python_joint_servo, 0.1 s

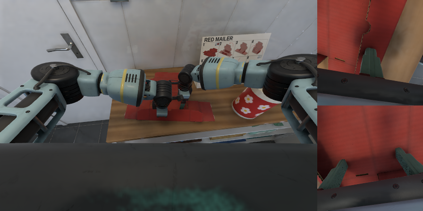R joints 107 21 -115 78 92 -64 -33, 539 -135 15, 0 -1 -100, 100 0 0, 100. L joints 102 10 -104 97 70 -76 1, 438 -15 44, 15 0 -99, -99 1 -15, 0. Torso joints 453. Base. Head 0 57. Camera 151 1 555, 54 0 -84, 0 -100 0
right.servo_j([1.872, 0.374, -2.009, 1.365, 1.603, -1.116, -0.578])
right.gripper.move(0.100)
left.servo_j([1.775, 0.174, -1.816, 1.687, 1.219, -1.321, 0.017])
left.gripper.move(0.000)
torso.move(0.453)
base.move(0.000, 0.000, 0.000)
head.move(0.001, 1.000)

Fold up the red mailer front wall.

right.servo_j([1.856, 0.368, -2.021, 1.359, 1.584, -1.096, -0.574])
left.servo_j([1.762, 0.170, -1.822, 1.652, 1.220, -1.307, -0.005])
torso.move(0.452)
